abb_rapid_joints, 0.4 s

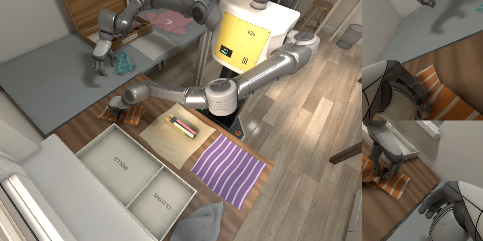R joints -4 82 2 123 71 -57 19, 525 -491 119, 0 0 -100, 96 26 0, 60, tips 12 13 134, 25 89 135, 6 89 135, -12 89 132. L joints 86 3 -93 68 71 -34 30, 624 -294 16, 0 -2 -100, -43 90 -2, 0, tips 19 -49 130, 24 -64 135, 6 -63 134, -11 -62 131. Torso joints 668. Base. Camera 881 251 774, -46 -32 -83, -64 77 6
T_ROB_R: MoveAbsJ [-3.6,81.9,1.7,122.5,70.9,-57.3,18.7], vmax, fine, tool0;
T_ROB_R: g_MoveTo 59.9;
T_ROB_R: Set_thumb [12.4,12.9,133.6];
T_ROB_R: Set_index [25.2,88.8,135.1];
T_ROB_R: Set_middle [6.5,89.3,135.2];
T_ROB_R: Set_ring [-11.7,89.2,131.6];
T_ROB_L: MoveAbsJ [86.5,2.5,-93.0,67.8,71.0,-34.3,29.7], vmax, fine, tool0;
T_ROB_L: g_MoveTo 0.0;
T_ROB_L: Set_thumb [18.7,-49.4,129.7];
T_ROB_L: Set_index [24.1,-63.6,134.5];
T_ROB_L: Set_middle [5.9,-63.2,133.9];
T_ROB_L: Set_ring [-11.4,-61.7,131.5];
Set_torso [667.9];
Set_base [0.0,0.0,0.0];

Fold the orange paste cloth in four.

T_ROB_R: MoveAbsJ [-3.5,81.9,1.6,122.4,70.9,-57.3,18.6], vmax, fine, tool0;
T_ROB_R: g_MoveTo 59.5;
T_ROB_R: Set_thumb [12.8,13.0,133.7];
T_ROB_R: Set_index [25.1,89.0,135.1];
T_ROB_R: Set_middle [6.4,88.7,135.2];
T_ROB_R: Set_ring [-11.6,89.4,131.6];
T_ROB_L: MoveAbsJ [86.4,2.3,-93.0,67.6,71.4,-34.3,29.3], vmax, fine, tool0;
T_ROB_L: Set_thumb [19.6,-66.2,123.1];
T_ROB_L: Set_index [22.4,-46.1,129.3];
T_ROB_L: Set_middle [5.9,-55.0,131.9];
T_ROB_L: Set_ring [-11.4,-57.8,131.5];
